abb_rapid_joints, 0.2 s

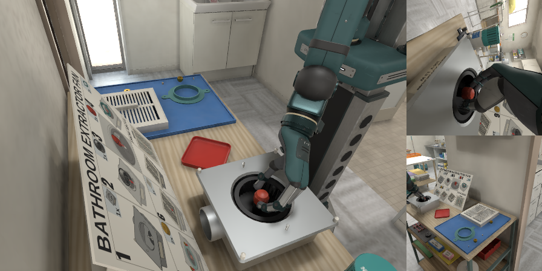R joints -34 42 111 -20 -48, 564 321 83, 50 -20 -84, 34 94 -1, 33, tips 15 23 124, 21 71 126, 4 71 125. Torso joints 713. Base. Camera 837 544 496, -38 -67 -64, -89 45 5
MoveAbsJ [-33.9,41.6,111.0,-19.7,-47.5], vmax, fine, tool0;
g_MoveTo 33.4;
Set_thumb [14.8,22.7,124.4];
Set_index [21.1,71.2,125.6];
Set_middle [4.2,70.9,125.1];
Set_torso [713.2];
Set_base [0.0,0.0,0.0];

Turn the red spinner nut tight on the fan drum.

MoveAbsJ [-34.9,42.7,115.7,-32.6,-65.0], vmax, fine, tool0;
g_MoveTo 33.2;
Set_thumb [14.9,22.8,124.4];
Set_index [21.2,71.5,125.8];
Set_middle [4.2,71.0,125.1];
